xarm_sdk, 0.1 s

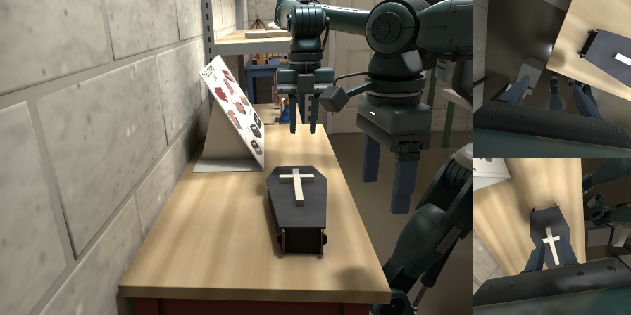R 394 -151 964, 4 2 -100, -91 41 -2, 30. L 432 150 961, 0 -1 -100, -27 -96 1, 85. Base. Camera 762 529 1192, -29 -89 -35, -94 33 -5
right.set_servo_cartesian([393.9, -150.7, 964.1, -178.6, 1.9, -114.3])
right.set_gripper_position(233)
left.set_servo_cartesian([432.2, 149.9, 960.8, 179.6, -0.1, -15.4])
left.set_gripper_position(657)
base.move(0.0, 0.0, 0.0)

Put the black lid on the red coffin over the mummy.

right.set_servo_cartesian([386.7, -161.6, 971.6, -178.8, 1.6, -114.3])
left.set_servo_cartesian([432.3, 150.0, 960.7, 179.6, -0.1, -15.4])
